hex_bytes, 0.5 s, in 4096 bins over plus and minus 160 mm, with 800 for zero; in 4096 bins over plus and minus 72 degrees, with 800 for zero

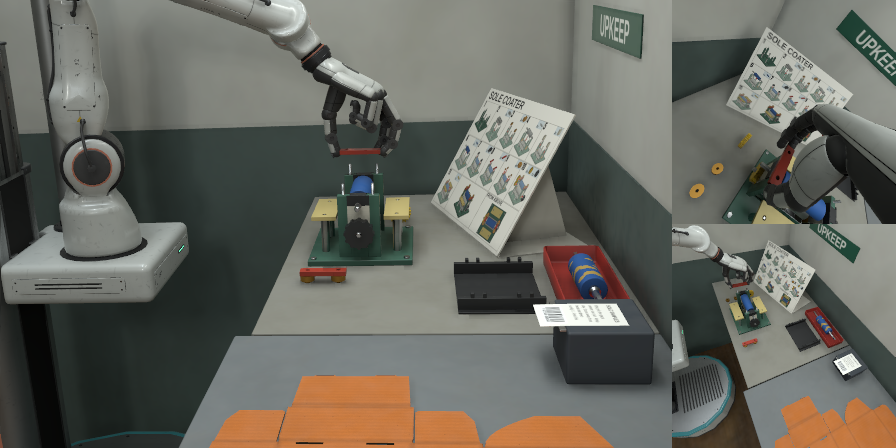R 33 344 1729, 0 100 0, 100 0 1, 72, tips 22 18 177, 33 106 178, 9 117 178, -15 61 79, -31 59 72. Base. Camera 532, -1 28 96, 100 5 0

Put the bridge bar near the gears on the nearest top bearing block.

7BB82289B7FA8057F1941800800800800800800800800800800800800800800800800800800
